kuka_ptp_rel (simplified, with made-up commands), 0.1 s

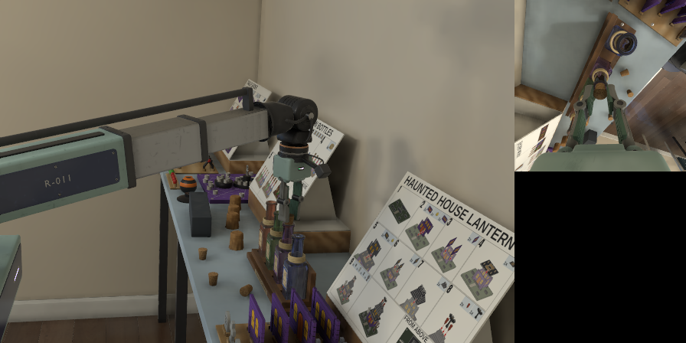R joints -27 97 139 139 0 -97 87, 704 331 987, 0 0 -100, -87 -50 0, 21. Torso joints 633. Base. Camera 315 -989 1429, 22 94 -25, 98 -21 5

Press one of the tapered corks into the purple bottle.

PTP_REL {A1 0.00, A2 -0.28, A3 0.4, A4 0.4, A5 0.00, A6 0.22, A7 0.00}
GRIP(9.8)
